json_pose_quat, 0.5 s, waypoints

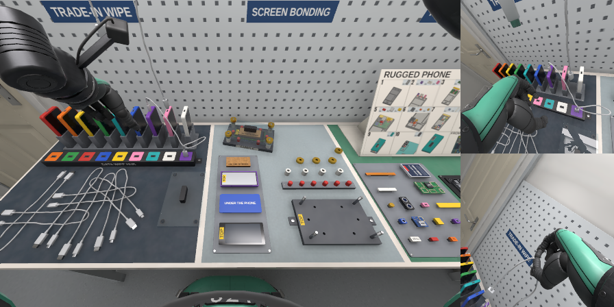R 534 220 543, 43 38 -82, 62 53 57, 0, tips 18 39 107, 19 52 108, 7 44 65, -10 42 57, -22 41 52. L 447 238 242, 18 -22 -96, -77 -64 1, 26, tips 15 -19 124, 15 -75 125, 6 -43 74, -10 -41 66, -21 -39 59. Base. Head 0 43. Camera 118 0 488, 67 0 -74, 0 -100 0
{"right": {"position": [0.534, 0.220, 0.543], "rotation": [0.121, 0.398, 0.867, 0.273], "gripper": 0.000, "thumb": [0.018, 0.039, 0.107], "index": [0.019, 0.052, 0.108], "middle": [0.007, 0.044, 0.065], "ring": [-0.010, 0.042, 0.057], "little": [-0.022, 0.041, 0.052]}, "left": {"position": [0.447, 0.238, 0.242], "rotation": [0.063, 0.897, -0.419, 0.128], "gripper": 0.026, "thumb": [0.015, -0.019, 0.124], "index": [0.015, -0.075, 0.125], "middle": [0.006, -0.043, 0.074], "ring": [-0.010, -0.041, 0.066], "little": [-0.021, -0.039, 0.059]}, "base": [0.000, 0.000, 0.000], "head": [-0.001, 0.756]}

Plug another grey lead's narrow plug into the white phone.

{"right": {"thumb": [0.018, 0.044, 0.104], "index": [0.021, 0.047, 0.105], "ring": [-0.011, 0.042, 0.057], "little": [-0.021, 0.041, 0.053]}, "left": {"gripper": 0.025, "middle": [0.006, -0.043, 0.075]}}
